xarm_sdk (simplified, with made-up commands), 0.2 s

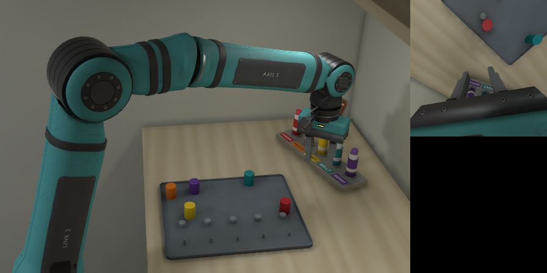R 628 420 116, 0 0 -100, -93 38 0, 42. Camera 486 -692 823, -10 86 -51, 99 12 0
arm.set_servo_cartesian([627.6, 419.7, 116.3, 179.9, -0.1, -112.0])
arm.set_gripper_position(324)

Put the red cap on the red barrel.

arm.set_servo_cartesian([582.2, 377.6, 83.0, 179.9, -0.1, -117.0])
